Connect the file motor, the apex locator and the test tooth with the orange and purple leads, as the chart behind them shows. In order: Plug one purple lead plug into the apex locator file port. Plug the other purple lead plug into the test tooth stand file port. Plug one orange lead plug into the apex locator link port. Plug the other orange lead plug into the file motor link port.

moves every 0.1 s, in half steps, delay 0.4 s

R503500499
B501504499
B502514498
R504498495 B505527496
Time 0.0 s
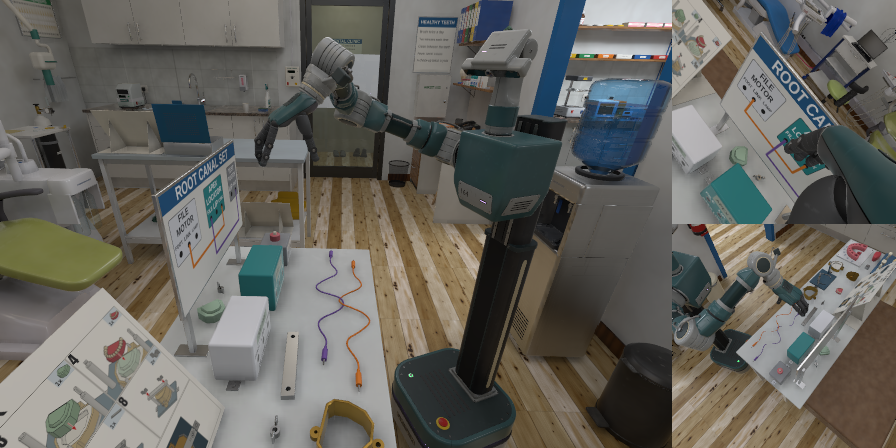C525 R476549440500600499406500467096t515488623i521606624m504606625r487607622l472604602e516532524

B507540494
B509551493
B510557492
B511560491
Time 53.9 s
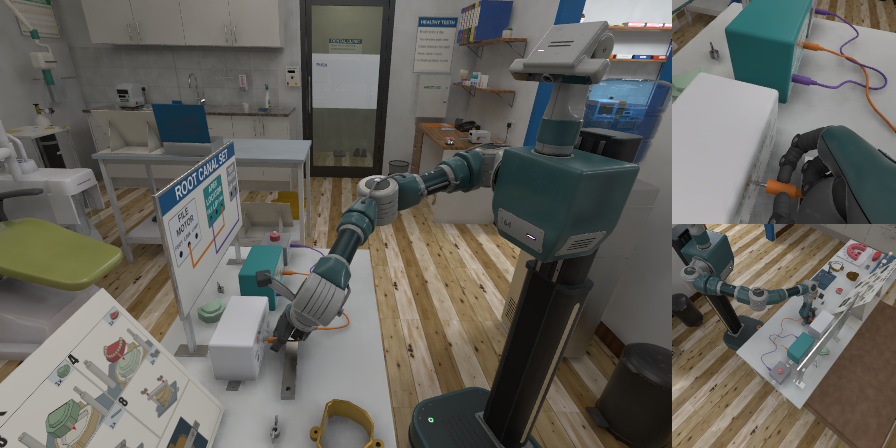C525 R470637392452586486510521597000t517536606i521557608m506545563r490543556l478542551e528575443

R485498500t504517490i504483488
R486498498t504519489i504481487
R481498499t505521488i505479485
R478498500
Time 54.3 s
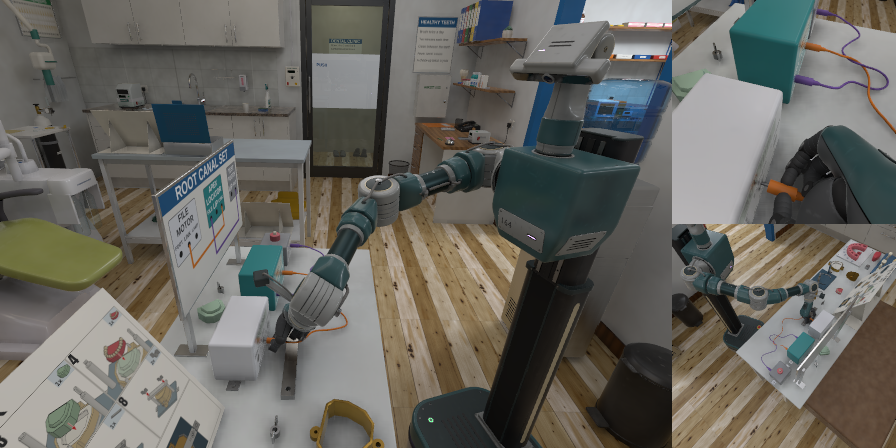C525 R469637392452587487510521597000t517536606i518556608m506545562r490543556l478542551e529575442

R477498499t504520488
R479498498t504520487
hold
hold
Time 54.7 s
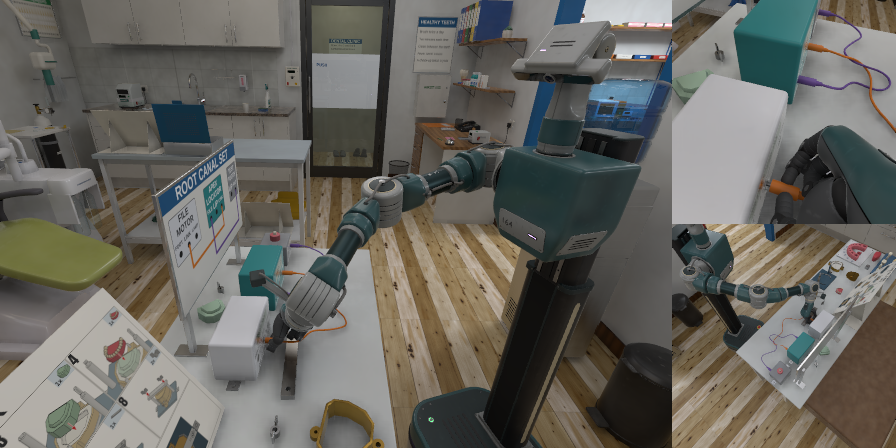C525 R468637391452587487510521597000t516537605i518557608m506545562r489543556l478542551e530575440

hold
R494498500
R500498500
R504500500
R505500498
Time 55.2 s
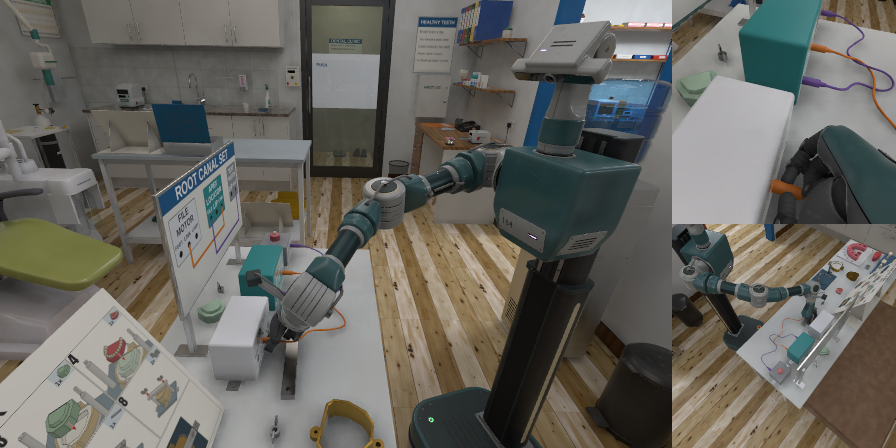C525 R466637391452587487510521597000t514538605i518558608m506545562r489543556l478542551e531575439

hold
hold
Rt502510494i502488493
Rt499500500i500499500
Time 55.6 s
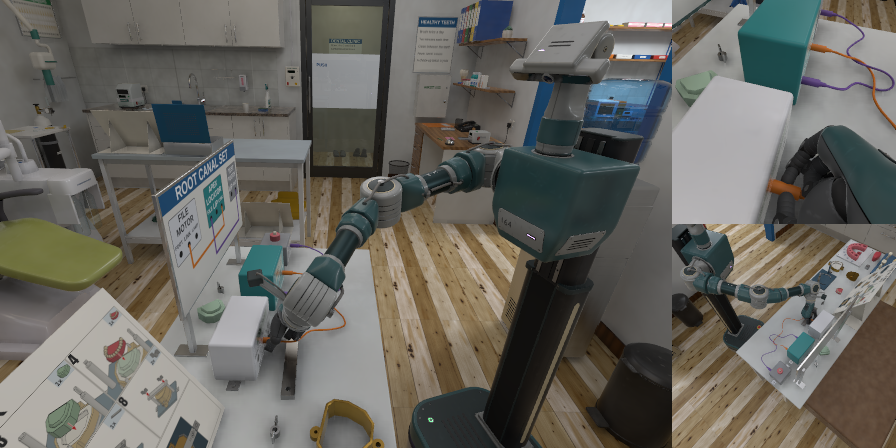C525 R467637391451586487510521597000t515537605i518558608m506545562r489543556l478542551e530575440

Rt500499500i500501500
Rt500498500i500501500
Rt501498500i500501499
Rt501497500i500502499
Rt501492501i499509499m500499504r500498504l500499503
Rt500486501i498515499m500498507r500499504
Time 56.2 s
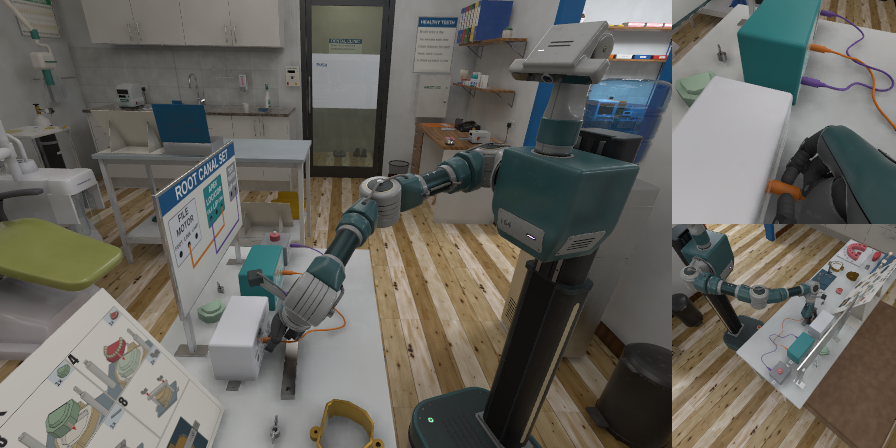C525 R467637392451586487510521597001t515536605i518559609m506545562r489543556l478542551e529575440

Rt500489501m500499508r501498507l501498506
R504498502i499505500m500500506r500500504
Rt501498500m500500505r500500503l500500503
Rr500500502l500500502
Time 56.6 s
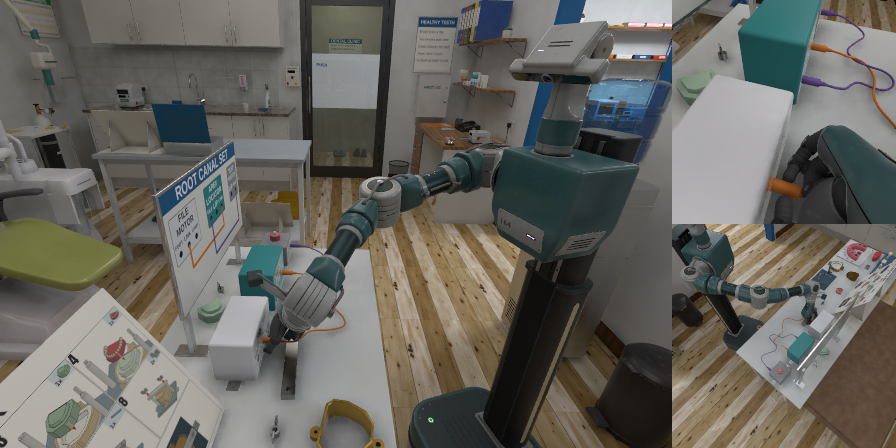C525 R467637391451586486510521597007t516532605i518563608m506545563r489543556l478541551e530575440

R504492500i500499500r500500502
R509484499m500500501
R517472501r500499501l501500501
R530462502r500499501
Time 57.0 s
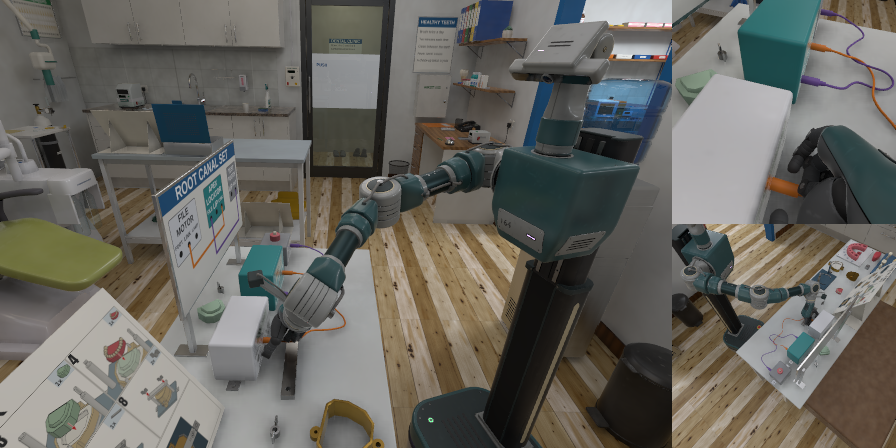C525 R467637391452586486510521597023t516521606i516574608m506544572r490542563l478539557e529575440

R547452507
R564446512r500499501
R576440516e483454545
R582440521500500500500
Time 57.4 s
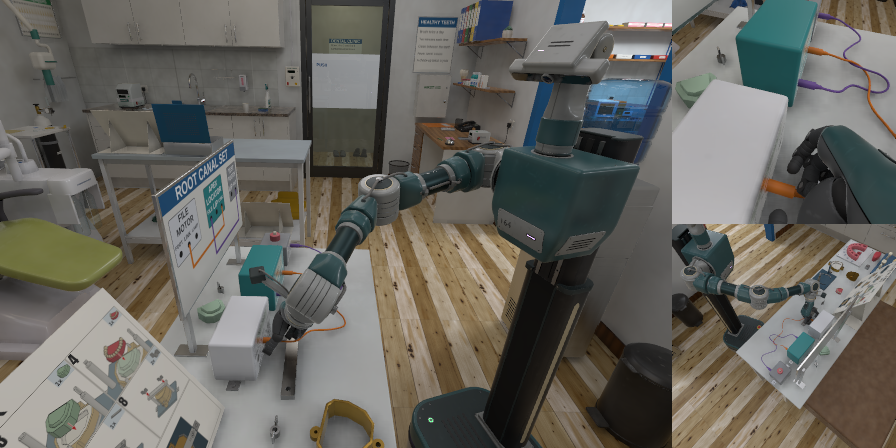C525 R468634391451586486510521597023t517521606i516574608m506543574r490541565l478539559e528573442

R586440523
R588442524
R582446521
R572454519e521346496
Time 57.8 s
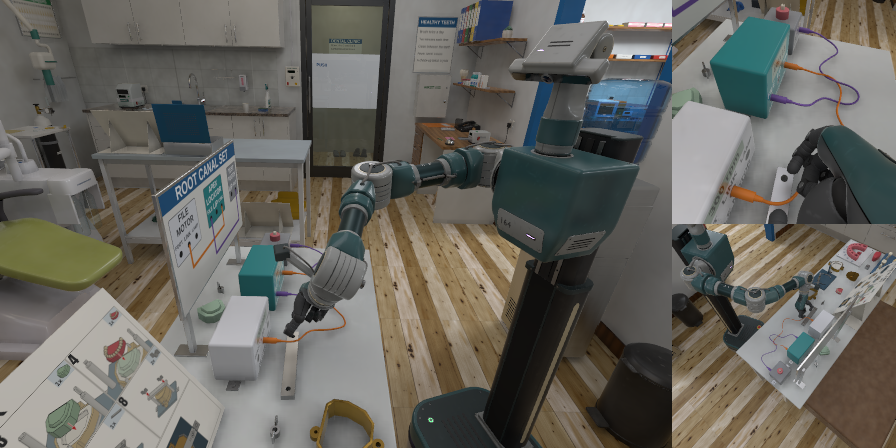C525 R481623393451586486510521597023t517521606i516574608m506543574r490540566l479539559e525566451

R551468513e528336486
R526476511
R509492504
hold
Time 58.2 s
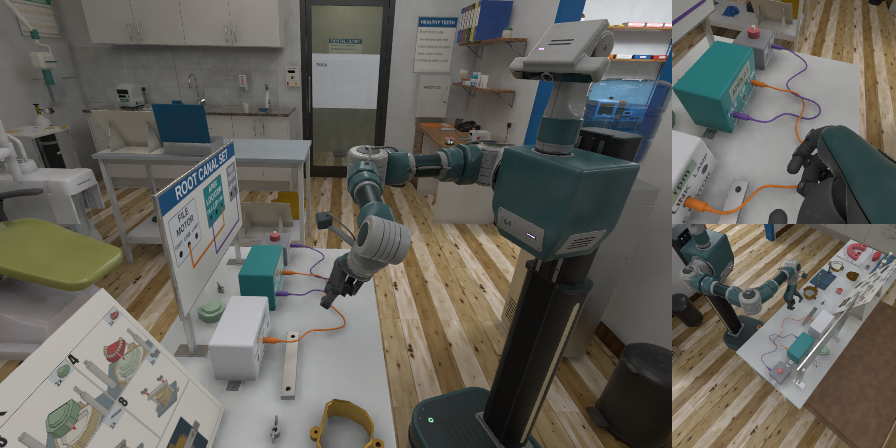C525 R498611399451586486509521597023t517521606i516574608m506543574r490540566l479539559e522559459

hold
hold
hold
R505498498
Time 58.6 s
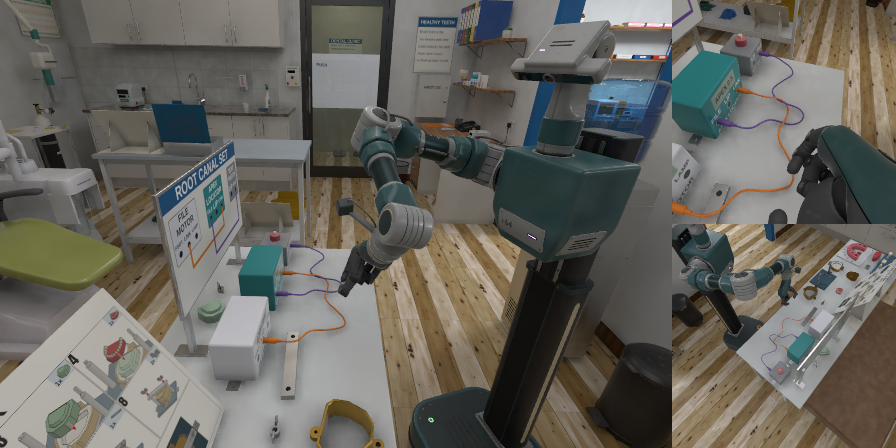C525 R505607401451586486510521597023t517521606i516574608m506543574r490540566l479539559e526538457

R505500498
hold
hold
hold
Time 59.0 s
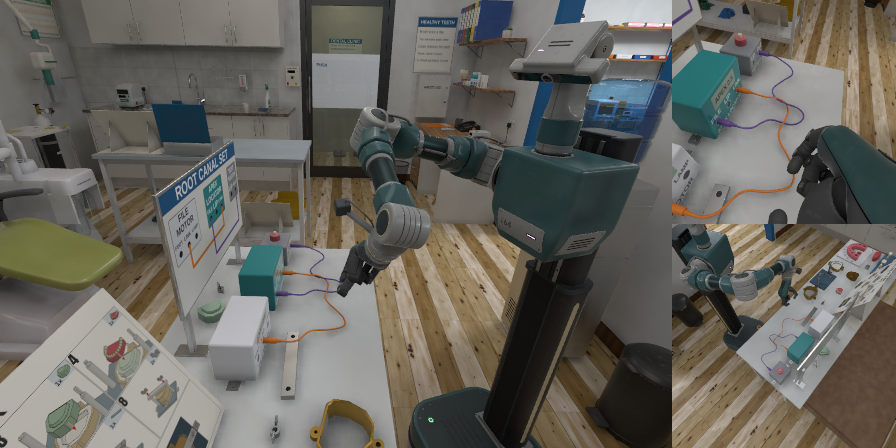C525 R504607401452586486510521597023t517521606i516574608m506543574r490540566l479539559e526538457

hold
hold
R503498499
hold
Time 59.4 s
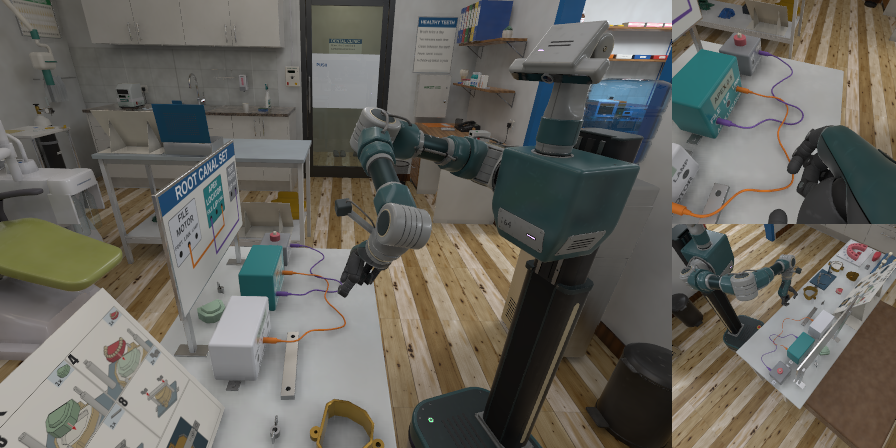C525 R505607400452586486510521597023t517521606i516574608m506543574r490540566l479539559e526538457

hold
hold
hold
hold
